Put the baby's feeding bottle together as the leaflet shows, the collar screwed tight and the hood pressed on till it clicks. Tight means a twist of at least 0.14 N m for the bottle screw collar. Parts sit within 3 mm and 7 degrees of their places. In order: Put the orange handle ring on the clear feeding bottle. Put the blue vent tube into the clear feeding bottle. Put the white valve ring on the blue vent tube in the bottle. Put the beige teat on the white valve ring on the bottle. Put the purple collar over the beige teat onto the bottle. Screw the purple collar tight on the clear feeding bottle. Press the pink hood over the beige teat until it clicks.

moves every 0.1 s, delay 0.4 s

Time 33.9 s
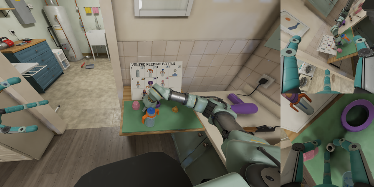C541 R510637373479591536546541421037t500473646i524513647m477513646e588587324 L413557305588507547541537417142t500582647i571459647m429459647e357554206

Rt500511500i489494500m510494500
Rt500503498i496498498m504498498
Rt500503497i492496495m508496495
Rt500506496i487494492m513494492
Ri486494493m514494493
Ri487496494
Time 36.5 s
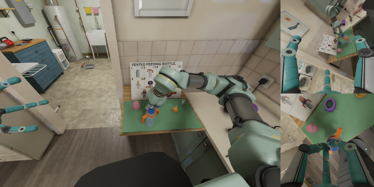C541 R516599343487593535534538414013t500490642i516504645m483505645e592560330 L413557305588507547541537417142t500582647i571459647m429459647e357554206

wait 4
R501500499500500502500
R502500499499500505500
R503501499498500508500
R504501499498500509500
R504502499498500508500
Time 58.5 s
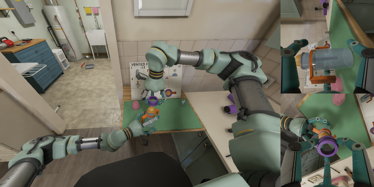C541 R516591342500600501588499548054t500466646i531518647m470517646e585538331 L517626336581513558520586453113t500565646i556468646m444468646e404602283

R499507499
R499515500
R499522500
R500524499
R500520499
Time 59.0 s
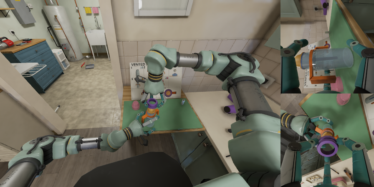C541 R516593340500600500586500551054t500466646i531518647m470517646e585539331 L517626336581513558520586453113t500565646i556468646m444468646e404602283

R500516498
R499509498
Ri474482487
hold
R500499499
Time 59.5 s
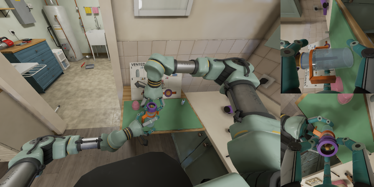C541 R516601340500600500586500551054t500466646i531518647m470517646e585544332 L517626336581513558520586453113t500565646i556468646m444468646e404602283

hold
hold
hold
hold
R499501499501500500500
R500503499
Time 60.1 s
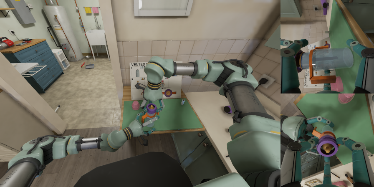C541 R516603340500600500586500551054t500466646i531518647m470517646e585545332 L517626336581513558520586453113t500565646i556468646m444468646e404602283

R500505499502500501500
R500505499e502510500
R500505499
R499505499
R499505499
R499506498i473483487m525484489
R500507498
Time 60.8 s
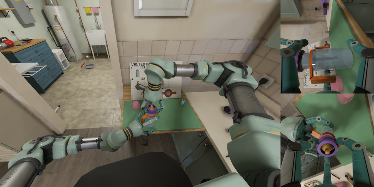C541 R516605341500600501586500551054t500466646i531518647m470517646e586547332 L517626336581513558520586453113t500565646i556468646m444468646e404602283

R500499499
hold
hold
R499496498
hold
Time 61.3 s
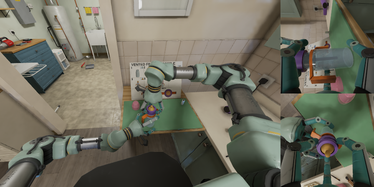C541 R516607341499600501586500551054t500465646i531518647m470517646e586550332 L517626336581513558520586453113t500565646i556468646m444468646e404602283

hold
L499501499t500497500i498501500m502501500
L499503499t500489500i491505500m509505500
Lt500487500i489506500m511506500
L500501498i489506500m511506500
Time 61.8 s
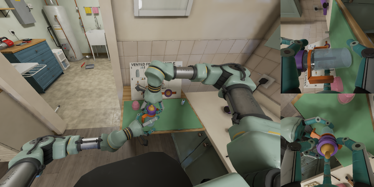C541 R516607341499600502586500551054t500465646i531518647m470517646e586549332 L517626336581513558520586453113t500565646i556468646m444468646e404602283

Lt500495500i489506500m500501500
Lt500497500i490506500
Lt500496500i490506500m498499500
Lt500494500i490506500
Lt500488500i490506500
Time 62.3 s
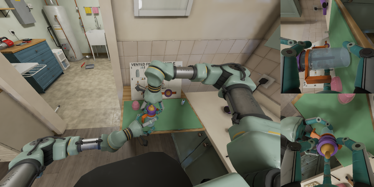C541 R516607341499600501586500551054t500465646i531518647m470517646e586549332 L517627336581513558520586453091t500553646i546473646m453472646e404603283

Lt500488500i492505500
Lt500488500i496503500
Lt500498500i499501499m502502500
Lt500500499i495503498m507505500
Lt500496498i489506496m514509500
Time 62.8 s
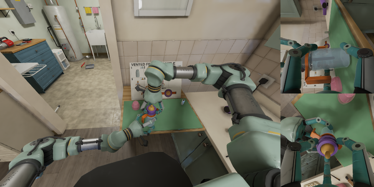C541 R516607341499600501586500551054t500465646i531518647m470517646e586549332 L517627336581513558520586453079t500547646i533481647m450471646e404603283

L499500499t500490497i483509494m520512499
L500501499i484507494
Ri474482487m525485489 Li486504495m519511498
Li488501496m519512498
Lt500495499m519513498
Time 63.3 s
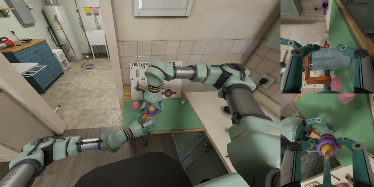C541 R516607341499600501586500551054t500465646i531518647m470517646e586549332 L517627336581513558520586453066t500536646i528486646m451472646e404603283

Li487500497m518513498
Li488499497
Lt500494498i488498497
Lm519511498
R500500498
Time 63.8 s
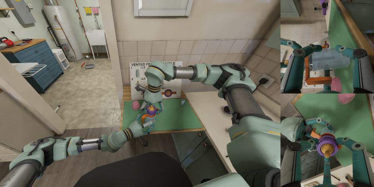C541 R516607341499600502586500551054t500465646i531518647m470517646e586549332 L517628336581513558520586453060t500533645i524490644m452473647e404603282

R500501498 Li488497497
R500502498 L499498499i488503496m519510498
R500502499
R500502499
R500502499 Li489500496
hold
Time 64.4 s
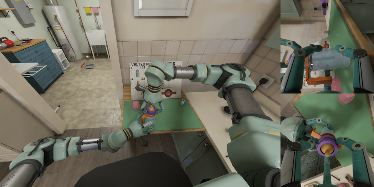C541 R516607341499600502586500551054t500465646i531517646m470517646e586549332 L517628336581513558520586453060t500533645i524490645m451473647e404603282

R499501499
R499502499 Li488499496
R499501499
hold
R500499498
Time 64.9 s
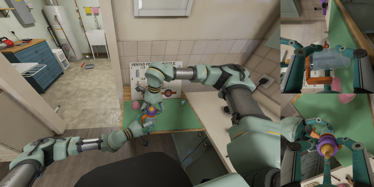C541 R516608341499600502586500551054t500465646i531517646m470517646e586550332 L517628336581513558520586453059t500532645i524492644m451473647e404603282

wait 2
R499498498 Li488498496m519511498
hold
R498497499
R499497500
hold
R500498500
R500500499 Li488498496m519510498
R500501499
R500502499
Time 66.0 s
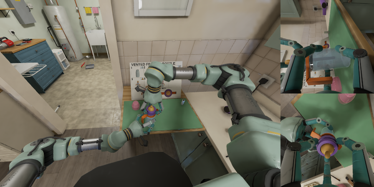C541 R515608341499600501586500551054t500465646i531517646m470517646e586549332 L517628336581513558520586453059t500532645i524491644m451473647e404603282

R500502499
hold
Ri474481487 Li487498496
hold
R501499500 Li487497496
R501499499
R501498499
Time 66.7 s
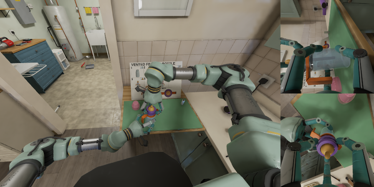C541 R516608341499600501586500551054t500465646i531517646m470517646e586550332 L517628336581513558520586453059t500532645i523491644m451473647e404603283

R501498497 Lm519511498
R501498497
R501498496i474483487m523485490
R500497496
R500498497
R499499498
R499501499
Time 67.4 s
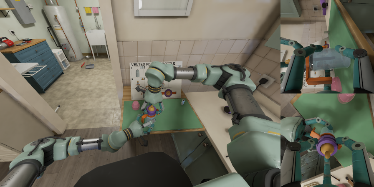C541 R516608341499600501586500551054t500465646i532516646m471516646e586550332 L517628336581513558520586453059t500532645i523491644m451473647e404603282

R499502499 Li486496496
R500502499
R500502499
R500502498
hold
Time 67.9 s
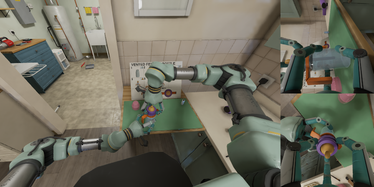C541 R516608340499600502586500551054t500465646i532516646m471516646e586550332 L517628336581513558520586453059t500532645i524491644m451473647e404603282

R499500497
hold
R498499497
R498498497
R498499498
R498498499 Lt500496499
R498498500 Li486495496
R500498498 Lm518511498
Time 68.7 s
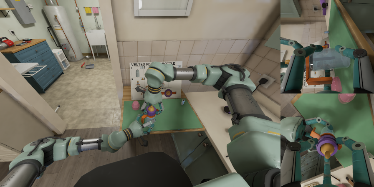C541 R516608340499600502586500551054t500465646i532516646m471516646e586550332 L517628336581513558520586453059t500532645i523491644m451473647e404603282

R501500498
hold
R500501499t501522492i473484486m522484490 Lm519511498
R499502499
hold
